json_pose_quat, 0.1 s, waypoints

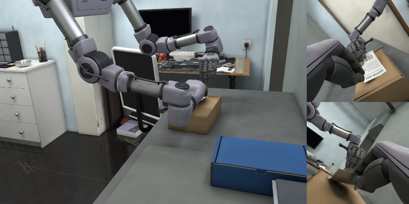R 479 33 955, 0 85 -53, 0 53 85, 0, tips 16 41 123, 21 49 125, 5 46 125, -11 44 121, -28 48 110. L 474 173 977, 7 -50 -86, -4 86 -50, 0, tips 15 -41 124, 21 -51 126, 5 -50 126, -11 -51 122, -29 -52 109. Base. Camera 769 -923 1297, -42 84 -34, 90 43 -5
{"right": {"position": [0.479, 0.033, 0.955], "rotation": [0.001, -0.001, 0.874, 0.485], "gripper": 0.000, "thumb": [0.016, 0.041, 0.123], "index": [0.021, 0.049, 0.125], "middle": [0.005, 0.046, 0.125], "ring": [-0.011, 0.044, 0.121], "little": [-0.028, 0.048, 0.110]}, "left": {"position": [0.474, 0.173, 0.977], "rotation": [0.031, -0.027, 0.965, -0.259], "gripper": 0.000, "thumb": [0.015, -0.041, 0.124], "index": [0.021, -0.051, 0.126], "middle": [0.005, -0.050, 0.126], "ring": [-0.011, -0.051, 0.122], "little": [-0.029, -0.052, 0.109]}, "base": [0.000, 0.000, 0.000]}

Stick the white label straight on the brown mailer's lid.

{"right": {"position": [0.479, 0.029, 0.949], "rotation": [0.009, 0.018, 0.875, 0.483], "thumb": [0.018, 0.057, 0.116], "index": [0.020, 0.037, 0.120], "middle": [0.005, 0.041, 0.122], "little": [-0.029, 0.048, 0.110]}, "left": {"position": [0.475, 0.158, 0.970], "rotation": [0.031, -0.037, 0.965, -0.257], "thumb": [0.015, -0.045, 0.123], "index": [0.021, -0.048, 0.125], "middle": [0.005, -0.049, 0.125]}}
